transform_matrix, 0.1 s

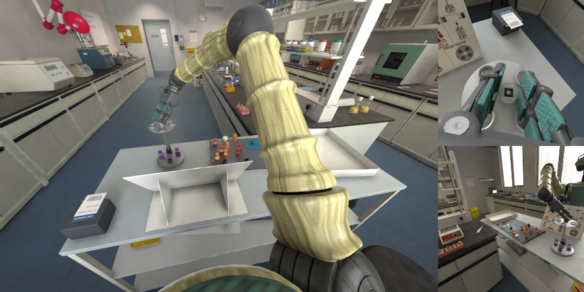R 847 -224 284, -19 66 -72, 96 28 0, 29. Base. Head -37 36. Camera 120 -53 607, 65 -49 -59, -60 -80 0
matrix: -0.199 0.960 -0.195 0.847 0.693 0.279 0.665 -0.224 0.693 -0.003 -0.721 0.284; gripper: 0.029
base: 0.000 0.000 0.000
head: -0.646 0.627

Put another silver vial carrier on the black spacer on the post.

matrix: -0.198 0.961 -0.195 0.847 0.693 0.278 0.665 -0.224 0.693 -0.003 -0.721 0.247; gripper: 0.018
